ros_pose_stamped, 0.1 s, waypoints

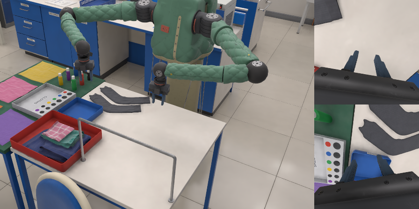R 640 -331 178, 0 4 -100, -44 90 3, 55. L 598 159 157, 1 -3 -100, -20 98 -3, 44. Base. Camera 2056 917 1242, -74 -39 -56, -49 87 4
right_pose: {position: {x: 0.6396, y: -0.3307, z: 0.1782}, orientation: {x: -0.228, y: 0.973, z: 0.017, w: 0.006}}
right_gripper: {position: 0.0551}
left_pose: {position: {x: 0.5983, y: 0.1591, z: 0.1572}, orientation: {x: -0.099, y: 0.995, z: -0.016, w: 0.005}}
left_gripper: {position: 0.0438}
base: {forward: 0.0000, left: 0.0000, turn_left: 0.000}

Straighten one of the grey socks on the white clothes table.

right_pose: {position: {x: 0.5885, y: -0.3353, z: 0.1344}, orientation: {x: -0.020, y: 0.999, z: 0.033, w: 0.011}}
right_gripper: {position: 0.0471}
left_pose: {position: {x: 0.5663, y: 0.0643, z: 0.1200}, orientation: {x: -0.202, y: 0.979, z: -0.034, w: 0.011}}
base: {forward: -0.0008, left: -0.0002, turn_left: 0.000}
